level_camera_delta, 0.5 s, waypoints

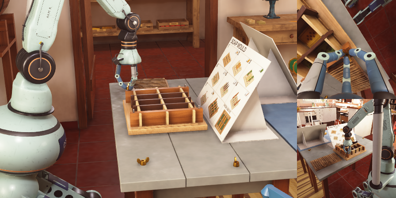R -92 531 1794, -3 100 -3, -47 1 88, 10, tips 0 -13 146, 13 8 146, -9 6 146. Base. Camera 622, -1 31 95, 100 3 0

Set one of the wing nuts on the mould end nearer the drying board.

R500500500502500500519t500487500i511506500m487507500 B500500500
